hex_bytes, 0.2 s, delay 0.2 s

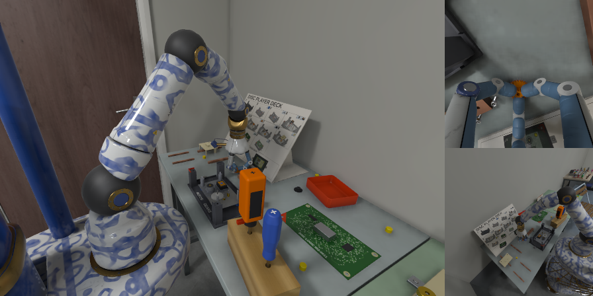R 57 434 758, 0 100 1, 56 -1 83, 9, tips 0 -13 131, 11 6 131, -11 6 131. Base. Camera 437, 0 40 92, 100 0 0

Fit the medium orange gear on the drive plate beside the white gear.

7FC7FF75E800800800FFF800800800800800800800800800800800800
